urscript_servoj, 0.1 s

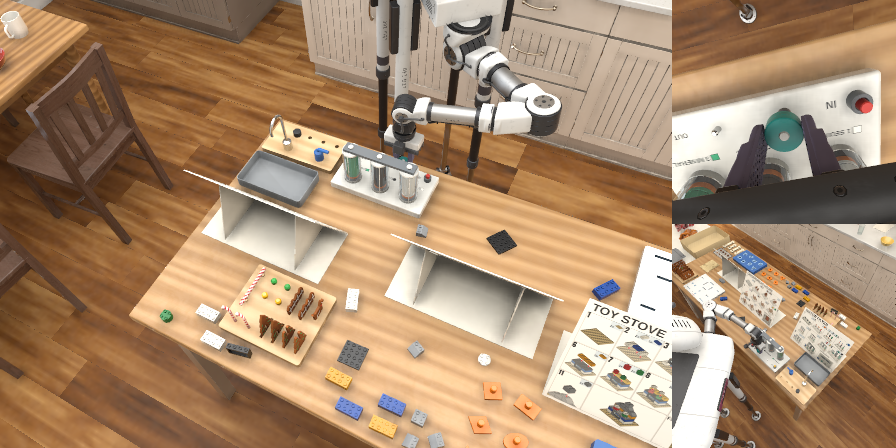R joints -19 95 91 140 87 85 99, 437 -243 921, -1 1 -100, 64 77 0, 35. Torso joints 660. Base. Camera 1521 -589 2249, -56 6 -82, 21 97 -8
servoj([-0.3274, 1.6646, 1.5924, 2.4375, 1.5176, 1.4884, 1.7326])
rq_move(175)
set_torso([0.660])
set_base([0.000, 0.000, 0.0000])

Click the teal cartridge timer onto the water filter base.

servoj([-0.3229, 1.6480, 1.6447, 2.4397, 1.5731, 1.4673, 1.7226])
rq_move(254)
